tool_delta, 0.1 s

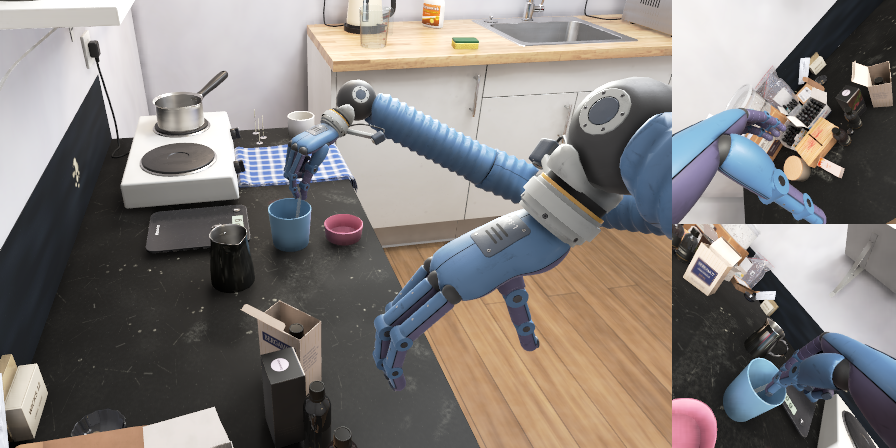R -70 562 1054, -27 94 -23, -72 -35 -60, 0, tips 17 34 144, 15 51 142, 6 36 76, -8 33 64. L 121 371 385, 0 100 0, 98 0 20, 116, tips 15 27 139, 23 -111 142, 6 -111 142, -11 -111 137. Camera 1455, 0 52 85, 100 -1 0

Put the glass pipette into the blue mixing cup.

R501498505500500500501t499504500i501496499m500500498r500500500 L500500500
